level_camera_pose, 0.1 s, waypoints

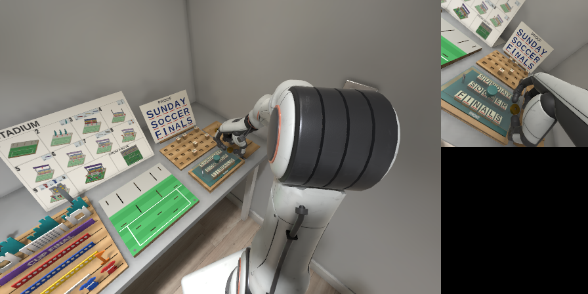R 43 594 582, 0 100 -1, -72 1 70, 15, tips 16 40 155, 33 91 157, 9 63 99, -14 58 89, -30 58 79. Camera 637, 0 70 72, 100 0 0
R511648395500600499428501570015t500500500i500500500m500500500r500500500l500500500

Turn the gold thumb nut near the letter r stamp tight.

R511648395500600500428500570007t490506499i509494499
